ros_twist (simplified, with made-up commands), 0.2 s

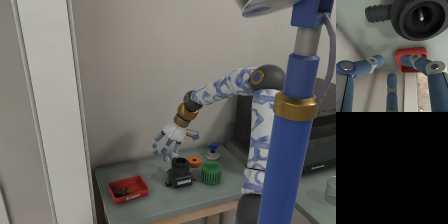R 562 -85 983, 31 33 -89, -56 82 11, 32, tips 0 -24 146, 21 12 147, -20 12 146. Base. Camera -265 539 1622, 72 -57 -41, -62 -79 0

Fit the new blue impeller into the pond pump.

twist: {linear: {x: -0.001, y: -0.237, z: 0.024}, angular: {x: -0.29, y: 0.22, z: 0.08}}
gripper: {position: 0.032}
thumb: {thumb_x: 0.000, thumb_y: 0.000, thumb_z: 0.000}
index: {index_x: 0.000, index_y: 0.000, index_z: 0.000}
middle: {middle_x: 0.000, middle_y: 0.000, middle_z: 0.000}
cmd_vel: {linear: {x: 0.000, y: 0.000}, angular: {z: 0.00}}
